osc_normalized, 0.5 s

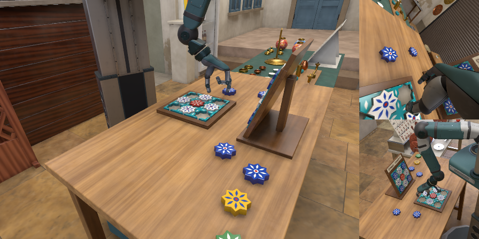R 325 250 72, 17 -9 -98, 55 84 2, 37, tips 15 11 124, 15 82 126, 7 44 74. Base. Camera 954 -259 392, -77 41 -49, 48 87 -4

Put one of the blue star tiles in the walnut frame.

[-0.317, 0.524, -0.001, -0.002, -0.003, 0.387, 0.23, 0.000, 0.000, 0.000, 0.000, 0.000, 0.000, 0.000, 0.000, 0.000, 0.000, 0.000, 0.000]
